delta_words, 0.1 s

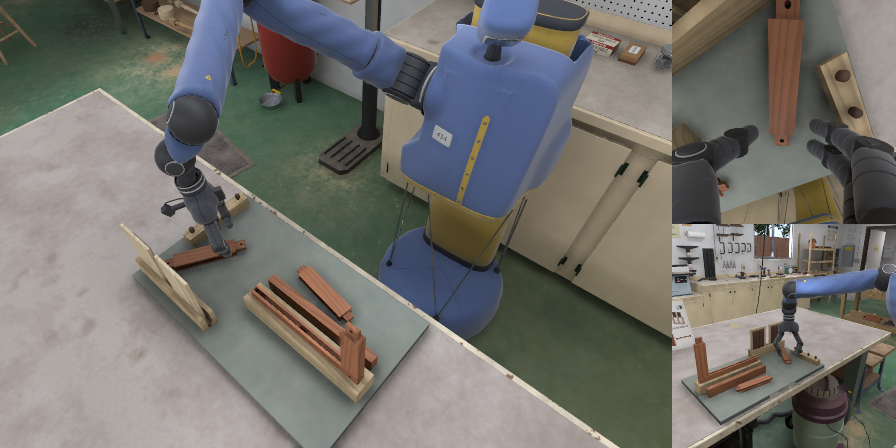R -297 817 649, 13 99 2, -28 1 96, 64, tips 0 -45 176, 15 42 179, -15 42 178. Base. Camera 890, -2 77 64, 100 3 0

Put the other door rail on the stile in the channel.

R down 1 tipaway 0 close 4t500504500i500495499m500496500 B500500500
